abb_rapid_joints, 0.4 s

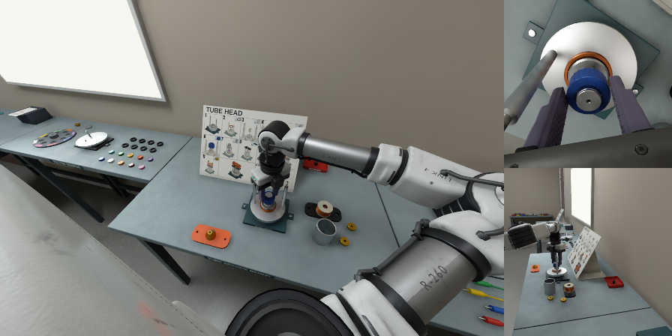R joints 41 107 -83 126 -72 86 28, 581 158 98, 0 0 -100, 85 -53 0, 44. Torso joints 597. Base. Camera 243 39 544, 65 35 -68, 47 -88 0
MoveAbsJ [40.9,107.2,-82.6,126.3,-71.8,85.8,28.2], vmax, fine, tool0;
g_MoveTo 43.7;
Set_torso [596.9];
Set_base [0.0,0.0,0.0];

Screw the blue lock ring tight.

MoveAbsJ [39.5,100.5,-79.6,126.7,-75.4,92.5,-21.8], vmax, fine, tool0;
g_MoveTo 56.2;
Set_base [0.0,-0.1,0.0];
